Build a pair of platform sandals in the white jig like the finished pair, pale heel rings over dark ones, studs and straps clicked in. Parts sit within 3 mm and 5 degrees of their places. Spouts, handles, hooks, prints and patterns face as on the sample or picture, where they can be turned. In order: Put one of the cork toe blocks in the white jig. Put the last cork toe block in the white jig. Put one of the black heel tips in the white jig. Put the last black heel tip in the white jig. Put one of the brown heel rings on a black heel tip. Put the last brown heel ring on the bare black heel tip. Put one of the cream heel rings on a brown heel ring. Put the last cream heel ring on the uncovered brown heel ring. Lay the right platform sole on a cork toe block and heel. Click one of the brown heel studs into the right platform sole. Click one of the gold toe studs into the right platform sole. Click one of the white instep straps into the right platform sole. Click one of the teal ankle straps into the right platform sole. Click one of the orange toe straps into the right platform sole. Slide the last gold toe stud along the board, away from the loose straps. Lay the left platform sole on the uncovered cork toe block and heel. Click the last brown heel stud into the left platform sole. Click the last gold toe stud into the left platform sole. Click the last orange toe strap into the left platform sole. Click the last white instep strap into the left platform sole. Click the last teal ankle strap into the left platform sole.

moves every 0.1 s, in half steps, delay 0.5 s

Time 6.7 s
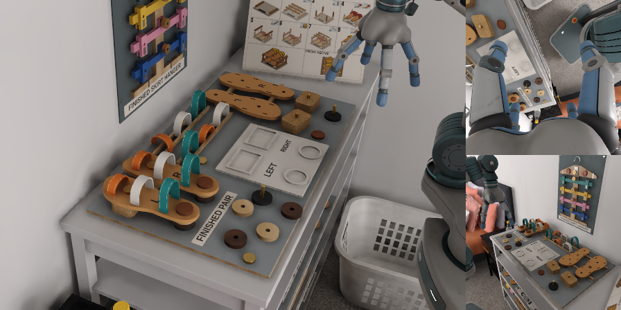C535 R584633516500600500499500400160t500407658i593500658m500593658r407500658e646595490

hold
B500500498
B500500491
B500500481
B500500471
B500500464
B500500456
R502500502 B500500449
B500500442
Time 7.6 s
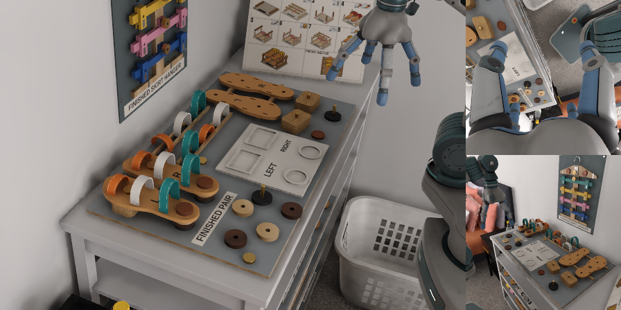C535 R586633518500600500496500400160t500407658i593500658m500593658r407500658e647595491

B500500437
B500500432
B500500428
B500500424
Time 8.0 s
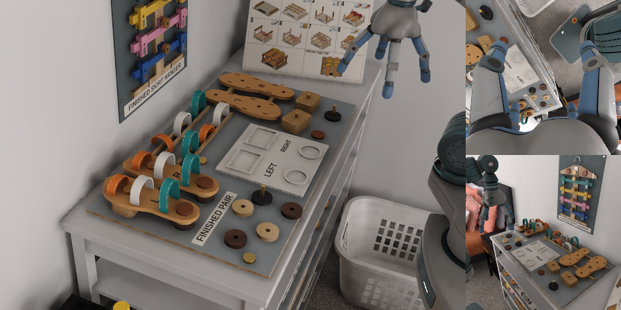C535 R593633526500600500485500401160t500407658i593500658m500593658r407500658e650595492

B500500421
B500500420
B499500420
B499500420
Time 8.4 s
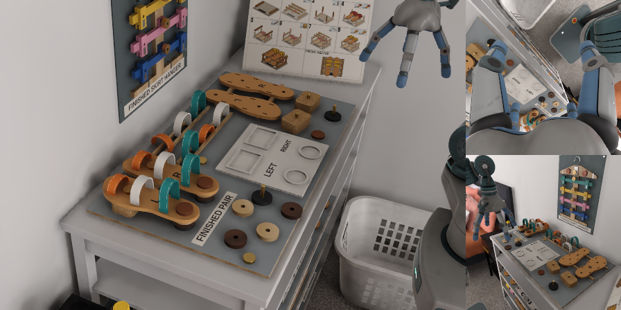C535 R611633539500600500463500407160t500407658i593500658m500593658r407500658e660595493

B500500422
B500500425
B500500429
B500500434
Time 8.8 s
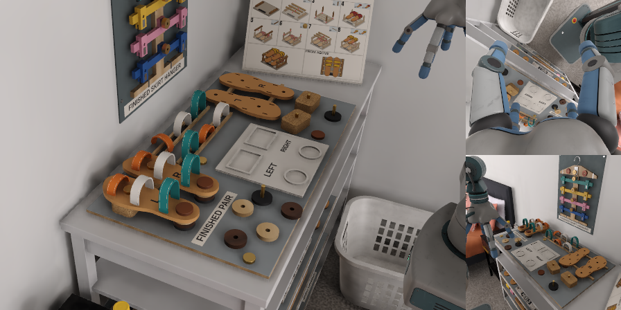C535 R631633547500600500444500417160t500407658i593500658m500593658r407500658e666595492

B500500439
B500500446
B500500453
B500500461
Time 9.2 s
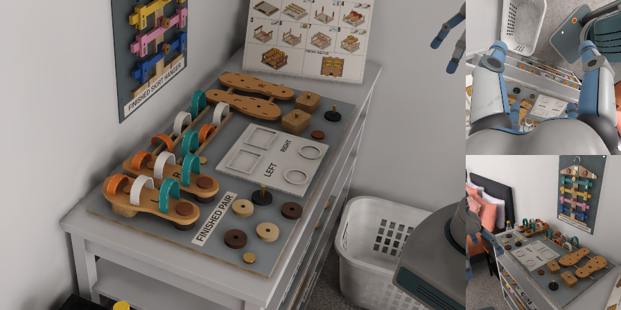C535 R653633551500600500426500433160t500407658i593500658m500593658r407500658e675595489

R498500500 B500500469
B500500477
B500500486
R498500500
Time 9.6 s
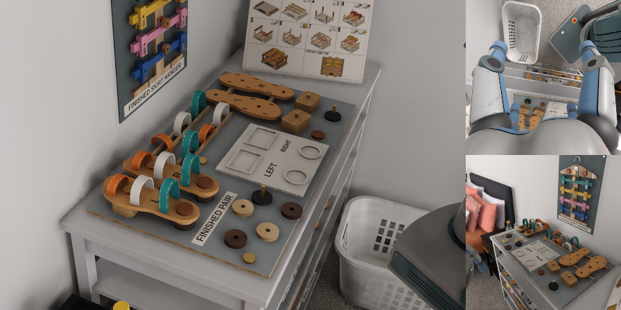C535 R671633550500600500415500447160t500407658i593500658m500593658r407500658e681595485

B503500506
B508500519
B513500534
R498500502 B518501546
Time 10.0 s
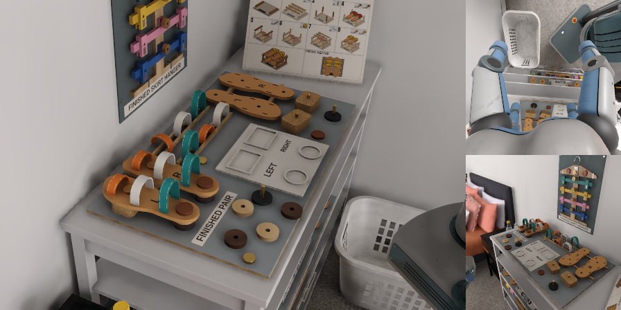C535 R679633549500600500411500455160t500407658i593500658m500593658r407500658e684595482

B523501555
R496500502 B527501562
B529502568
B530502573
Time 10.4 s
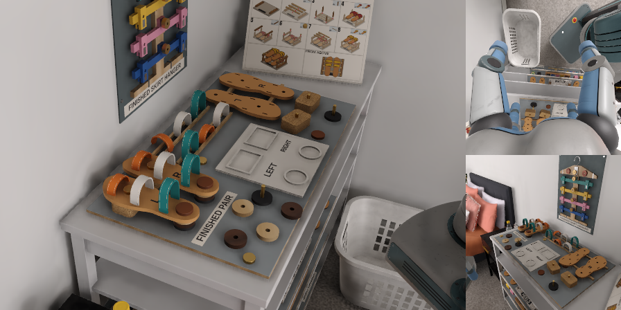C535 R675633551500600500412500452160t500407658i593500658m500593658r407500658e683595484

B531502573
B531502572
B530502569
B527502563
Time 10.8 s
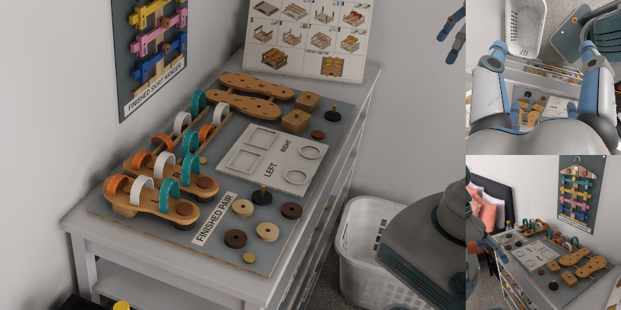C535 R652633562500600500422500438160t500407658i593500658m500593658r407500658e673595496

B523502554
B519501544
B514501531
R502500500 B509501520
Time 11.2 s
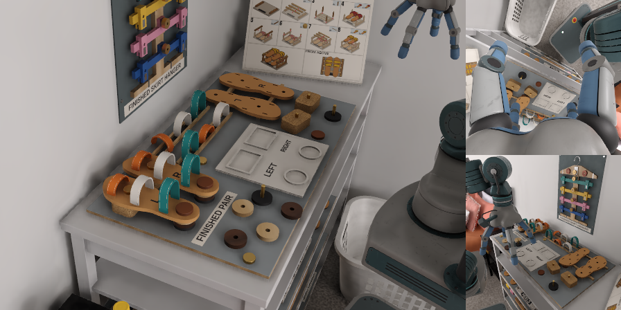C535 R617633570500600500440500420160t500407658i593500658m500593658r407500658e651595513

R504500500
hold
hold
hold
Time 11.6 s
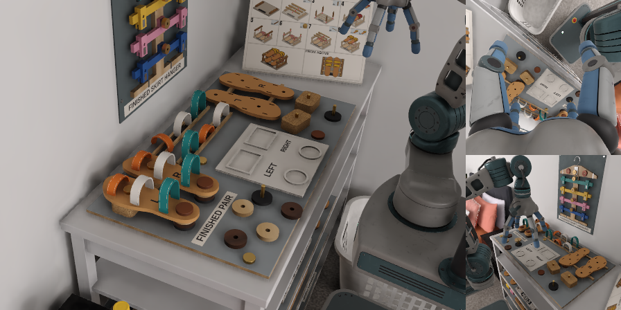C535 R596633570500600500452500412160t500407658i593500658m500593658r407500658e639595519

hold
R495512510t500512500i488500500m500488500r512500500 B500500500
R485526523
R476544539t500511499i489500499m500489499r511500499
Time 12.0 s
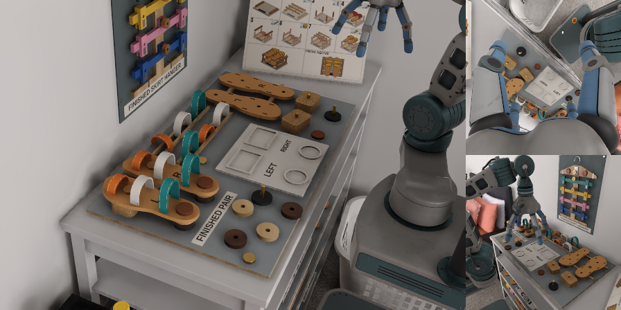C535 R595633570500600500453500412160t500407658i593500658m500593658r407500658e638595519

R467560554t500510499i490500499m500490499r510500499
R462572564t500512500i489500500m500489500r511500500
R460576569t500512500i488500500m500488500r512500500
R458578569502502502500t500513500i488500500m500488500r512500500
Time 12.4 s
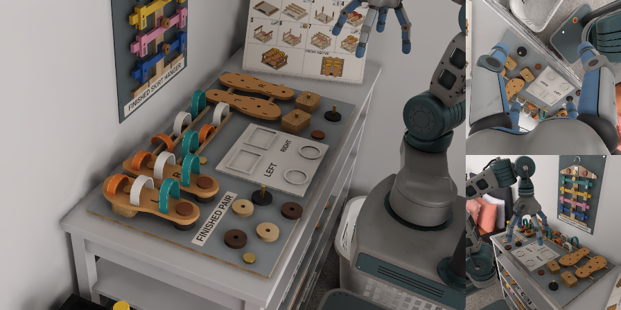C535 R593636573500600500453500412149t500417658i584500658m500584658r416500658e637595520

R458578571t500512500i488500500m500488500r512500500
R458578571t500512500i488500500m500488500r512500500
R458578571t500512500i488500500m500488500r512500500
R458578569t500512500i488500500m500488500r512500500
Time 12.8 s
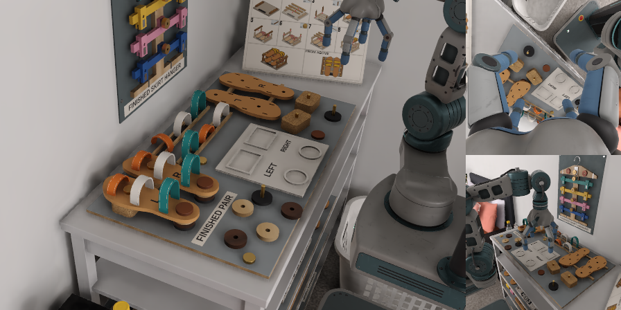C535 R587648584501600499453500412126t500429657i574500658m500574658r426500658e631594526

R458580567502502500500t500512500i488500500m500488500r512500500
R465582554t500512500i488500500m500488500r512500500
R474580540t500512500i488500500m500488500r512500500
R489562521t500512500i488500500m500487500r513500500
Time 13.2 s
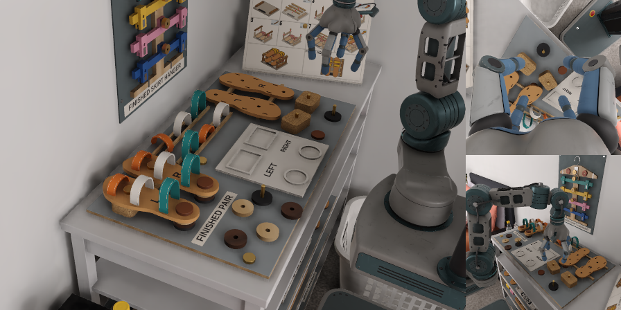C535 R578665598500600499452499412096t500444657i559500658m500559658r441500658e621595538

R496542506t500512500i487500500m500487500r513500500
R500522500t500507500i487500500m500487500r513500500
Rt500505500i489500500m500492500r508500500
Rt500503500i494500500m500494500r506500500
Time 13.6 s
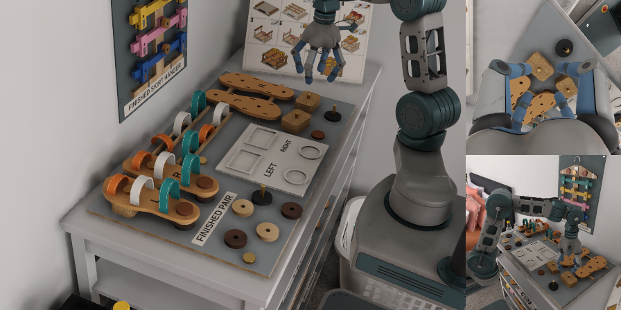C535 R570682611501600499451499413066t500460657i545500658m500545658r455500658e610600552

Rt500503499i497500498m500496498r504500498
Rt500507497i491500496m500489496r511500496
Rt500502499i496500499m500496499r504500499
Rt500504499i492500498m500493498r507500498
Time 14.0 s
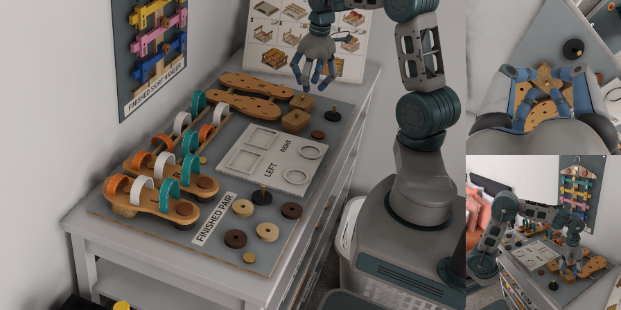C535 R570690613500600500451500413038t500472658i530500658m500530658r470500658e608602556

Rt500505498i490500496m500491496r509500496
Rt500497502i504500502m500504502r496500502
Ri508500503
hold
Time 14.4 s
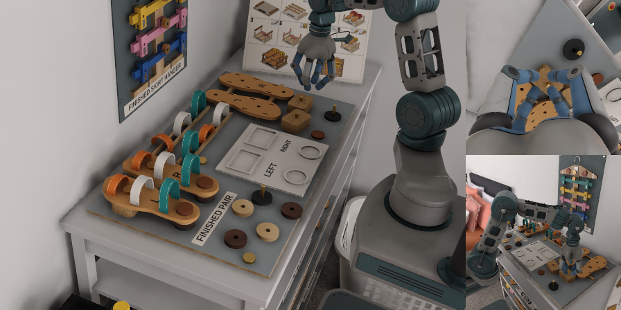C535 R570690613500600500451500413024t500478656i522500655m500521656r479500656e608602556

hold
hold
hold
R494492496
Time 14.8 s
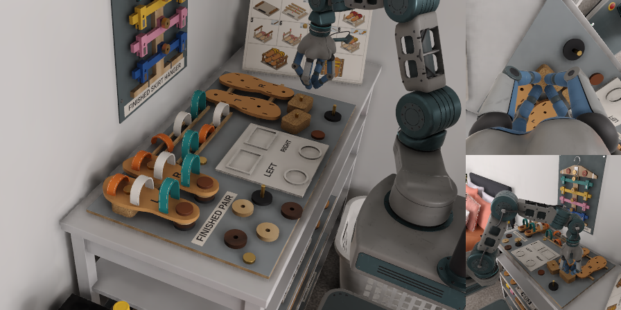C535 R570690613500600500451500413021t500479656i518500655m500519655r481500655e608602556

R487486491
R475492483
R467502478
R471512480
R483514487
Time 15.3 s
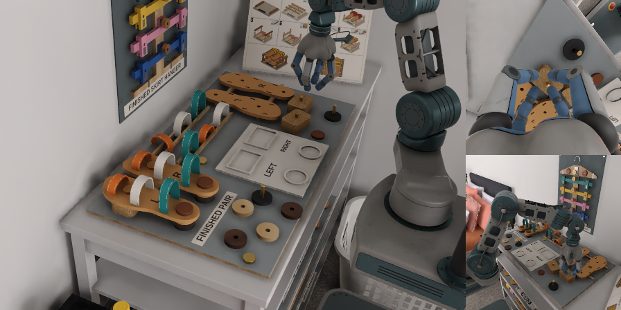C535 R570690613500600500451500413029t500476658i524500657m500524657r476500657e608602556

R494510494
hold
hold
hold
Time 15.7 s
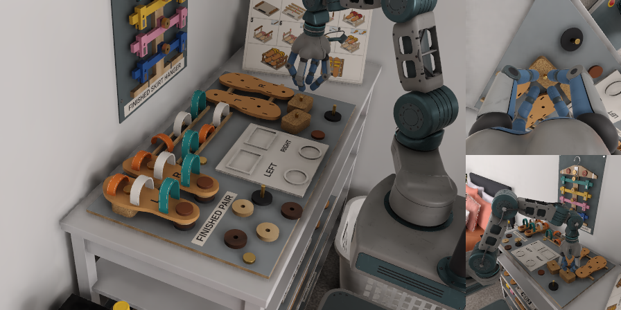C535 R564689609500600500452500413029t500476658i524500657m500524657r476500657e606602554

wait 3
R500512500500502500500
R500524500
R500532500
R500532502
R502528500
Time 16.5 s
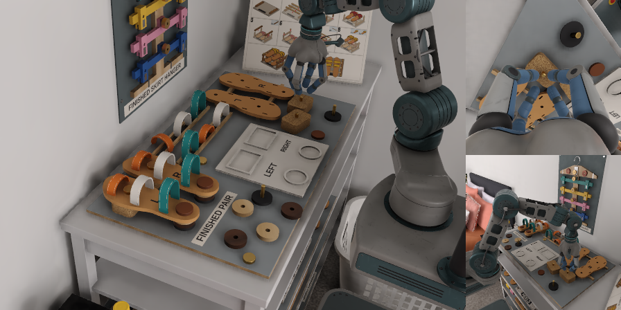C535 R563691608500600500451500413029t500476658i524500657m500524657r476500657e605602554

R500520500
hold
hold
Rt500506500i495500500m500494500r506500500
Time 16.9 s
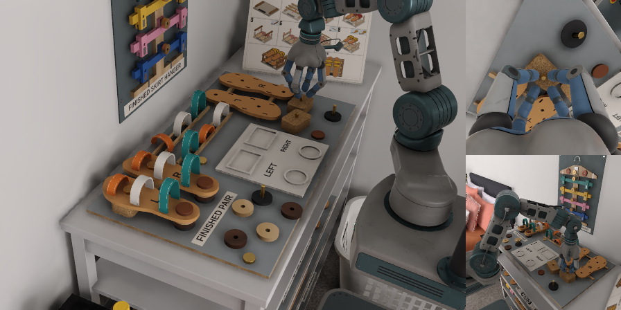C535 R563695608500600500451500413029t500476658i524500657m500524657r476500657e604603555

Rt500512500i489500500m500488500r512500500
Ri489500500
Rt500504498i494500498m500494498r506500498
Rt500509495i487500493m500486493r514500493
